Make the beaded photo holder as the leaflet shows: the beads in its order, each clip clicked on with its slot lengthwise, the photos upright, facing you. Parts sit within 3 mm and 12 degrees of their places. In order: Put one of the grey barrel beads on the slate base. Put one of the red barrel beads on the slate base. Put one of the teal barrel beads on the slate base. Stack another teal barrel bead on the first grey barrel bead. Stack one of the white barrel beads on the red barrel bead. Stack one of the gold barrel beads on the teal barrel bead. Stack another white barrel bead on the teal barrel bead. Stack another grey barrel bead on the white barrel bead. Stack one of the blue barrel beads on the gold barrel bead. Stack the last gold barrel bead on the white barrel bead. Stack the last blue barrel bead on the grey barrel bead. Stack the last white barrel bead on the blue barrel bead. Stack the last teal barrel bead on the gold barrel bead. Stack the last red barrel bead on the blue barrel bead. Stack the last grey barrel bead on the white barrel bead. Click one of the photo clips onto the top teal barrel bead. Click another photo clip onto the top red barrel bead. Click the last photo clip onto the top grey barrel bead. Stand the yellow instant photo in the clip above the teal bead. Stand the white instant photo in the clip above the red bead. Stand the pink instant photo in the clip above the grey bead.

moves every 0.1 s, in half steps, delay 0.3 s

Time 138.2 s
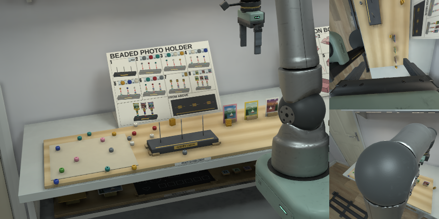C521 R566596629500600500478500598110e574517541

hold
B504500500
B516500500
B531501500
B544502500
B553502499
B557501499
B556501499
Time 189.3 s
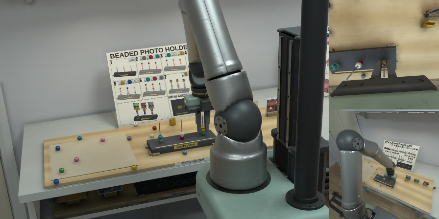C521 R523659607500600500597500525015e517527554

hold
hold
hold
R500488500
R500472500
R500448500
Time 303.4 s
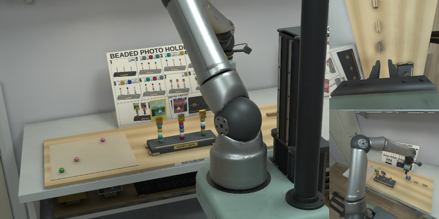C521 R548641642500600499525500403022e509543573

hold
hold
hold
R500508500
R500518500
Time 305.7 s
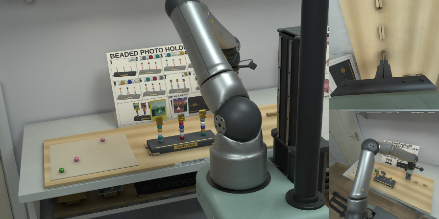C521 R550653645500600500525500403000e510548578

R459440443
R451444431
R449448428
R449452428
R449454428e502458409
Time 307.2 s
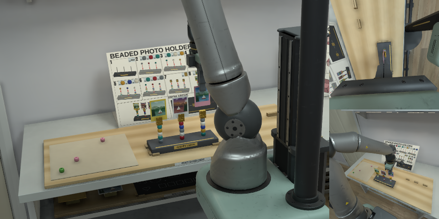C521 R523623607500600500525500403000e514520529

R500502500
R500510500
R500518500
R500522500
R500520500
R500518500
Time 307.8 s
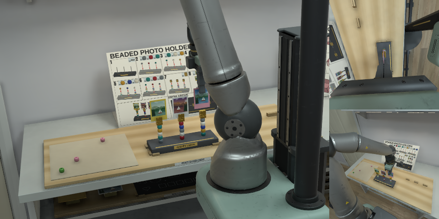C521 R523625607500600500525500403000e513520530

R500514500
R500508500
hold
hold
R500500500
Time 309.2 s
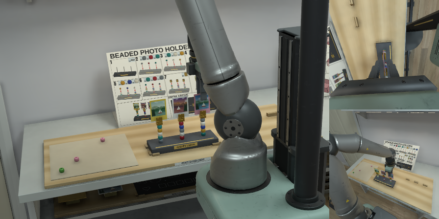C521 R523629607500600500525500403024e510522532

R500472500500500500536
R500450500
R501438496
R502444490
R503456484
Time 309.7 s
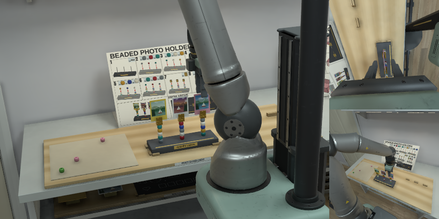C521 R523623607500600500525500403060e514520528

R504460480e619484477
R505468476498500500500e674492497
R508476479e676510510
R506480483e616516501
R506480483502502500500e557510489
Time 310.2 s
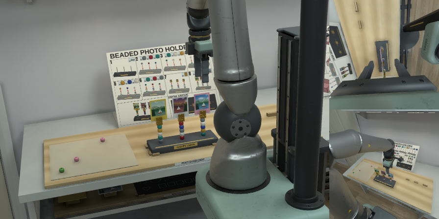C521 R524610602500600500525500403060e543516522

R503484486e527504487
R504492491
R501498496
hold
hold
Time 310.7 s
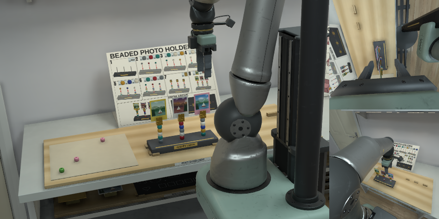C521 R525606599500600501524501403060e561518521

hold
hold
hold
hold
hold
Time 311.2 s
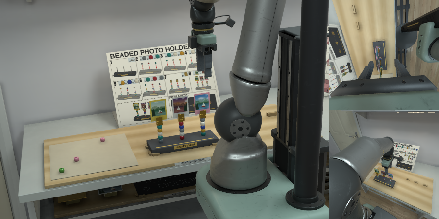C521 R525606599500600500525500403060e561518520

hold
hold
hold
hold
hold
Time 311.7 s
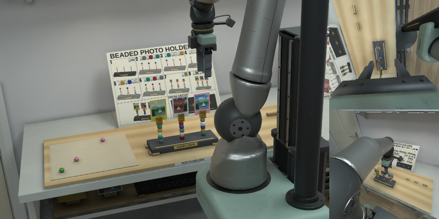C521 R525606599500600500525500403060e561518520

done
